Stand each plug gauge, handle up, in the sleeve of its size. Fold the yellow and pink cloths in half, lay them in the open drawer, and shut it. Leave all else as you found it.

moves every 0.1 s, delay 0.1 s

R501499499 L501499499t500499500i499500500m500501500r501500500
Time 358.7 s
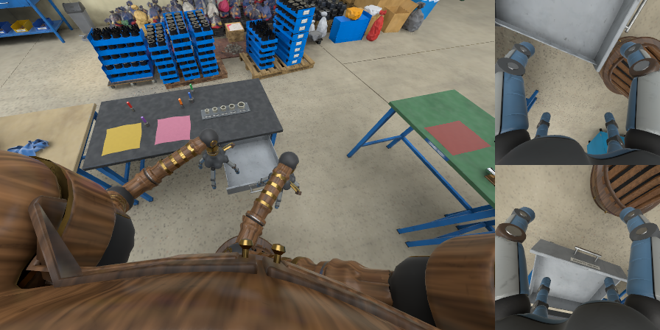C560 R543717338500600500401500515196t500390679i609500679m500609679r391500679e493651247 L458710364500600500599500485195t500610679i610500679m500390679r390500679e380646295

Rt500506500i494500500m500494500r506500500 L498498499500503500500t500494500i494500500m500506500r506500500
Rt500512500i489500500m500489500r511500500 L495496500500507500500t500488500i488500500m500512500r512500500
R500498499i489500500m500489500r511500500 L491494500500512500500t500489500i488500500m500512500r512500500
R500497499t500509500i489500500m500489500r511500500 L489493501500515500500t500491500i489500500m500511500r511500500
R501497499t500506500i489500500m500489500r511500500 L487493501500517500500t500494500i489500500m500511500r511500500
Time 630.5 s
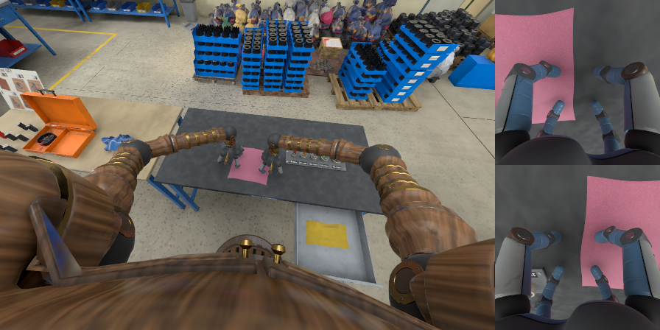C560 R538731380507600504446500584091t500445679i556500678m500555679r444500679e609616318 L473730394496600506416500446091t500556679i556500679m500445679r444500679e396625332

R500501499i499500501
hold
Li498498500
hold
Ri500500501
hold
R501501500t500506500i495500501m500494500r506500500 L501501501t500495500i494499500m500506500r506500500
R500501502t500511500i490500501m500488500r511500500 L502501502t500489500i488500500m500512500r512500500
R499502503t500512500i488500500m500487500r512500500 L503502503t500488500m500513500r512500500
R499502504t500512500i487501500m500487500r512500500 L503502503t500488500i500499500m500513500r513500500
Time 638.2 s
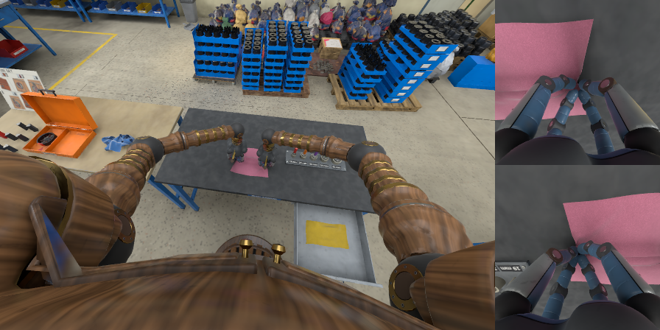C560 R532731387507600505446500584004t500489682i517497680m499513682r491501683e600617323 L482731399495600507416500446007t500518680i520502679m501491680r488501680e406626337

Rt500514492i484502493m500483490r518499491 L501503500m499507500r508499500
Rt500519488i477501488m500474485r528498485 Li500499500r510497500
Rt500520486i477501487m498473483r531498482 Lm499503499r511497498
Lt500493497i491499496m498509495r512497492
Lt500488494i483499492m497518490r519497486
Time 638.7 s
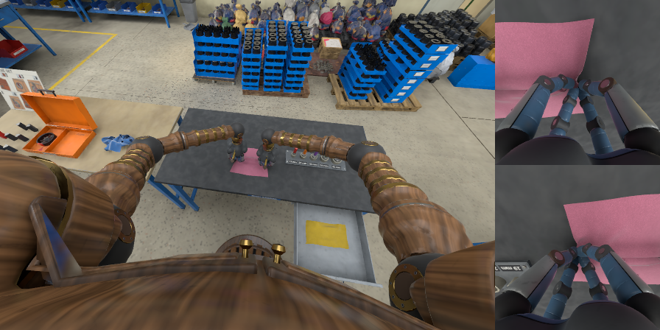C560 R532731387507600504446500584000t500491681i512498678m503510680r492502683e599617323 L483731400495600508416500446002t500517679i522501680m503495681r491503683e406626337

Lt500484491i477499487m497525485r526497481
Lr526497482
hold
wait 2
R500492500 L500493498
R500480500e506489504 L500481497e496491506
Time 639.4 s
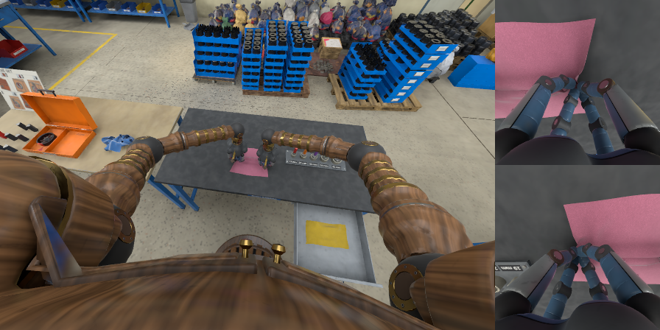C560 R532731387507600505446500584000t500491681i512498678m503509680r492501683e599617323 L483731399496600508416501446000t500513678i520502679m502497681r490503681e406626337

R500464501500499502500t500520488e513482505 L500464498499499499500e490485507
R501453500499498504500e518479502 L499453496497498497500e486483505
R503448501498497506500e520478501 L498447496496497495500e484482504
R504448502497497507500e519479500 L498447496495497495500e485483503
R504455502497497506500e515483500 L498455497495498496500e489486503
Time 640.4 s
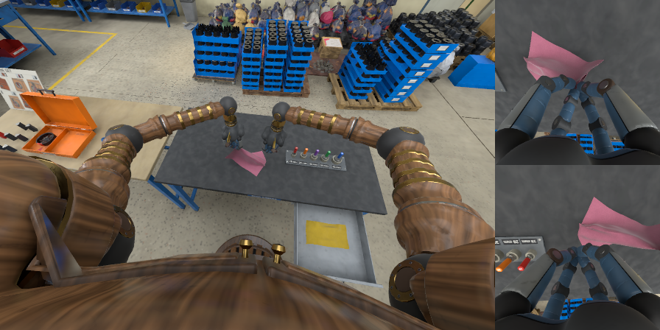C560 R532696388495600501441496581000t500490681i512498678m502509680r491501682e615601322 L481696397505600500420504441000t500512677i520502679m502497681r490502681e392613338

Rt500506496i497503498m499494496r508499495 L501499498
hold
Ri497503498r508498495
Rt500506497r508498495
hold
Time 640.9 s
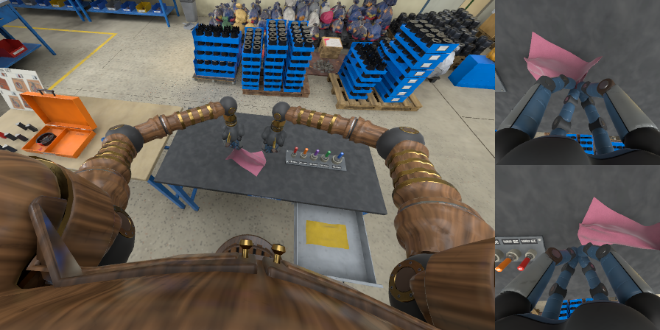C560 R532696388495600501441496581000t500490680i513499678m502510680r489502681e615601322 L482696396505600499419504441000t500512677i520502679m502497681r490502681e392613338

L501499498
Ri497503498m499493496
hold
hold
Rt500505497r508499496
Ri497502499r507499496
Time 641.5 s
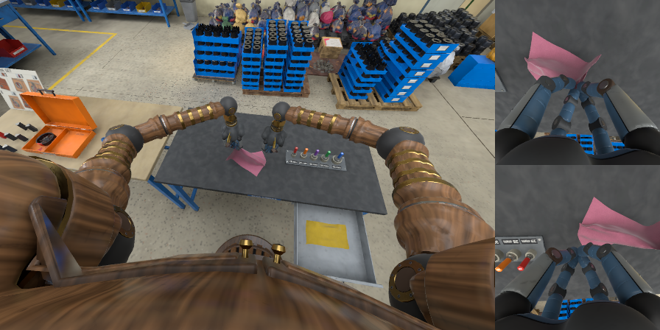C560 R532696388495600501441496581000t500490680i513499678m503510680r489502681e615601322 L482696396505600499419504441000t500512677i520502679m502497681r490502681e392613338

hold
Rm499494497
hold
hold
Rt500504497m499494496
Rr507498496
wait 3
R500501498i498502498m500495497r506498496 L500502499
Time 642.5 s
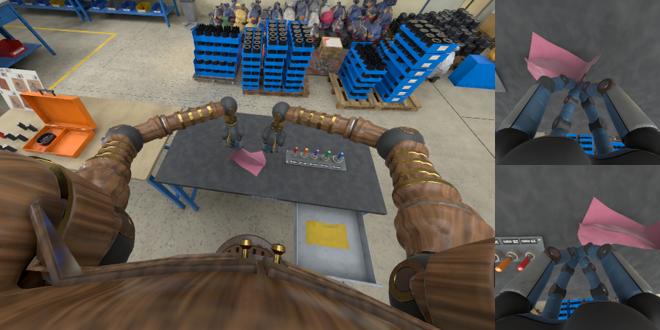C560 R532696388495600501441496581001t500490679i513499678m503511679r489502680e615601322 L482696396505600499419504441000t500512677i520502679m502497681r490502681e392613338

R500503498500500499500t500493500i508501501m500506500r495498499 L499504499
R500505498t500473502i525501502m500526501r479498500 L498505499500501501500
R499505499500501499500t500464500i535501502m499536500r463498500 L498506499
R499505498t500470499i530501500m499529500r462500501 L499507499501500501500
R499505498t500481498i519500500m499522500r475500500 L499508499501500501500
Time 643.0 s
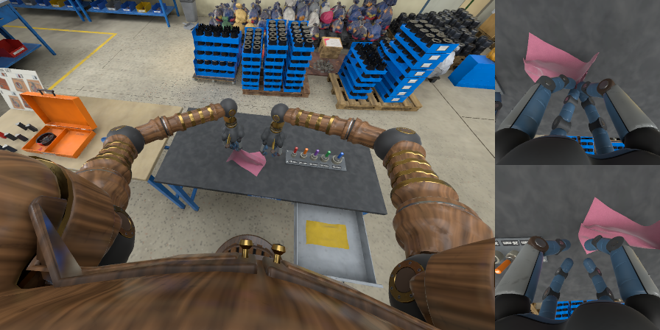C560 R532698388496600501442497581054t500462680i538500679m502535679r467500680e614602323 L481699396504600499419503442000t500512677i520502679m502497681r490502681e393614337

R499506498500500499500t500492499m499511500r489500499 L498508499
R499506497500501498500t500497500i503500500m499506500r498500499 L498509499500501501500
R499507497 L498509499500501502500
R499508498500501499500i499500500m499500500 L498510499
R499508498t500501500r501500500 L497511499501500502500
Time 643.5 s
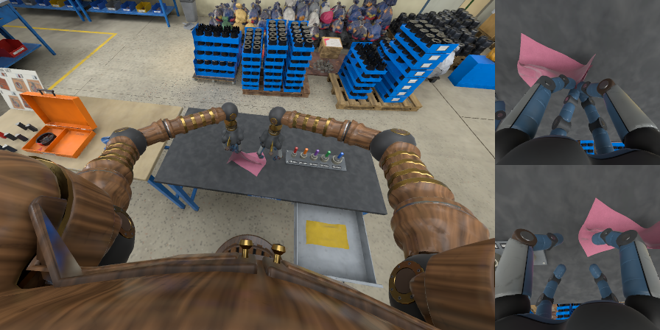C560 R532702387498600501443498582081t500450679i551500679m501550679r450500679e612603323 L480704396502600499418501442000t500512677i520502679m502497681r490502681e394616337

R499508498500500498500 L497511499501501502500
R498508498500500498500t500501500i499500500m499499500 L498511498
R498508497500501499500r501500500 L497512499501500502500
R499508497500501499500m500499500e492502503 L496512499501500502500e506501503
R499508498500501498500 L498511499500501501500
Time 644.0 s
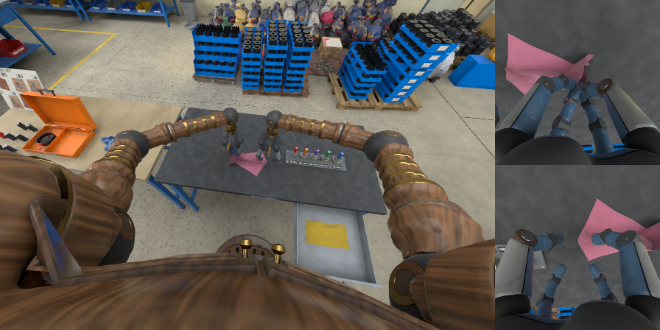C560 R531707387501600500444500583079t500451679i549500679m500549679r451500679e609606324 L478711396498600501418499443000t500512677i520502679m502497681r490502681e396618336

R499507498 L498509499500501501500
R499507497500500499500 L498510498
R499506498500500499500 L498509499501501501500
R499506498500501499500 L498508499501501502500
R500505498500501499500 L499506499
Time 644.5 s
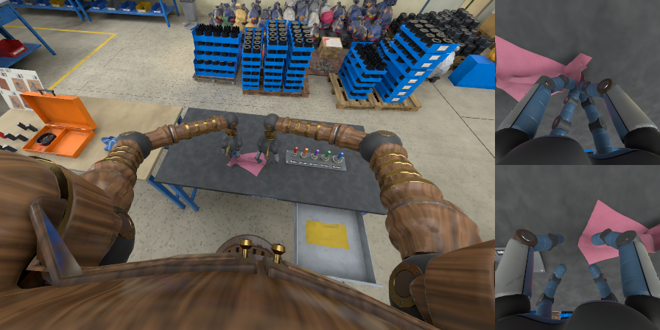C560 R530712386504600500445502583078t500451679i549500679m500549679r451500679e605608325 L476718397496600501417497445000t500512677i520502679m502497681r490502681e397620336

R500504498 L499506499
R499504499500500499500 L499506499500500501500
R499504499 L499505499
R500503498 L499504499
R500503498500501499500 L499503499501501501500
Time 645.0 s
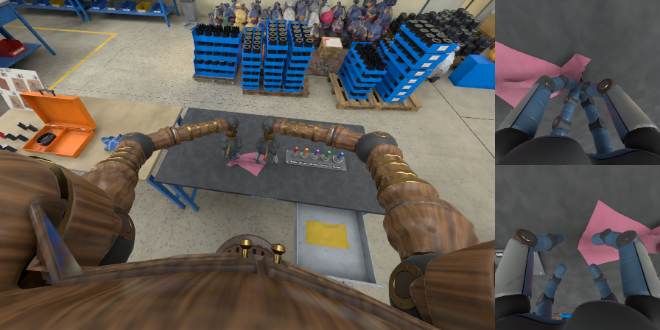C560 R529714386505600499445503583078t500451679i549500679m500549679r451500679e603609325 L475721397495600501417496445000t500512677i520502679m502497681r490502681e398621336

R500502498 L500503499
R499502498 L500502499
hold
hold
hold
R501502503496500501500
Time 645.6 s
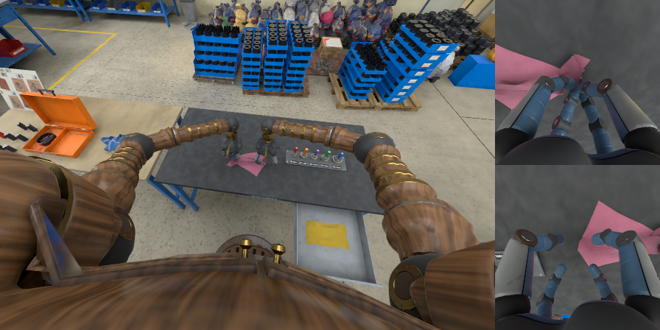C560 R529716386506600499446504584078t500451679i549500679m500549679r451500679e602609325 L475723397494600502416496445000t500512677i520502679m502497681r490502681e399622336

R501505507491500502500
R500508510488500502500
R500511512487500503500
R500516510488500503500
R500521506492500502500e458508507
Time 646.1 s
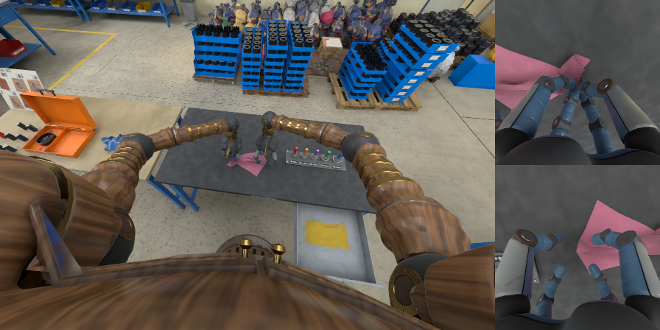C560 R529720390502598482445517582078t500451679i549500679m500549679r451500679e591612328 L475723397494600502416496445000t500512677i520502679m502497681r490502681e399622336

R500521502497500501500
R501516500500500500500
R501509498 L501499498
hold
R501501500
